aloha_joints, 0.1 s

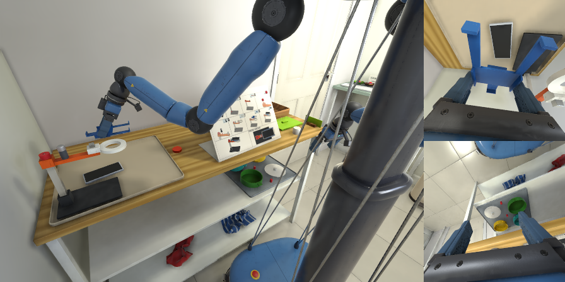R joints -6 -49 137 -2 -68 6, 226 -208 42, 35 0 -94, 0 100 0, 94. L joints 50 29 89 -22 -93 39, 398 726 200, -3 54 -84, -100 -8 -1, 80. Torso joints 780. Base. Camera -391 513 538, 83 -24 -50, -29 -96 -1
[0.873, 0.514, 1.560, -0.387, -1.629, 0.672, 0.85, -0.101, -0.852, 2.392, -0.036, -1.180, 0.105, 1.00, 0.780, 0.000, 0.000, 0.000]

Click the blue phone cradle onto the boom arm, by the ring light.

[0.930, 0.515, 1.682, -0.389, -1.739, 0.603, 0.75, -0.103, -0.853, 2.392, -0.037, -1.180, 0.107, 1.00, 0.780, 0.000, 0.000, 0.000]
